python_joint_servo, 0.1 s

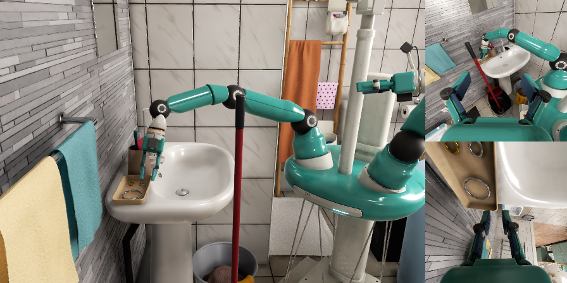R joints 22 54 40 4 60 -75, 697 -414 82, 43 21 -88, -70 69 -18, 24. L joints 8 -18 120 59 75 65, 336 113 409, 26 -94 -23, -95 -21 -24, 96. Torso joints 516. Camera 1302 481 604, -67 -65 -35, -70 72 1
right.servo_j([0.380, 0.938, 0.694, 0.070, 1.055, -1.311])
right.gripper.move(0.024)
left.servo_j([0.140, -0.316, 2.087, 1.032, 1.314, 1.132])
left.gripper.move(0.096)
torso.move(0.516)

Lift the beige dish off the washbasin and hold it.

right.servo_j([0.383, 0.955, 0.687, 0.073, 1.046, -1.315])
left.servo_j([0.140, -0.315, 2.087, 1.032, 1.313, 1.132])
